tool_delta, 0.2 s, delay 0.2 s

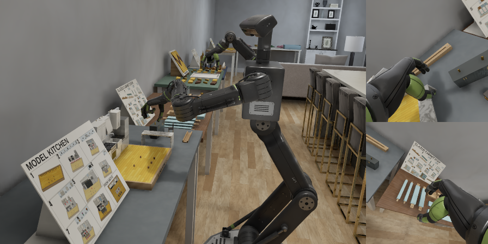R 179 281 2186, -1 100 1, -94 -1 33, 67, tips 15 5 125, 24 88 126, 6 88 125, -10 40 66, -22 39 59. L -142 491 1760, -18 98 3, 96 19 -20, 56, tips 15 -12 124, 23 -82 125, 6 -83 125, -10 -40 66, -21 -39 59. Base. Camera 598, 1 28 96, 100 -4 0

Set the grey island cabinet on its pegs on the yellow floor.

R500500500500500500501t500500500r500500500l500500500 L607498512481501505501t500501500i500500500m500500500r500500501l500500500 B500500500
